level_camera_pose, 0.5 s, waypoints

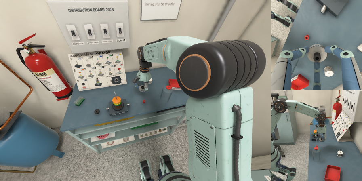R 51 458 472, -1 100 0, -30 0 95, 49, tips 0 -31 146, 29 17 146, -28 17 146. Base. Head -11 46. Camera 573, 0 72 70, 100 0 0
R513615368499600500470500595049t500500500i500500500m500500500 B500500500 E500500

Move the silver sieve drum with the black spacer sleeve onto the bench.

R530632377500600501485500599034t500515495i484490494m515488494 E499500
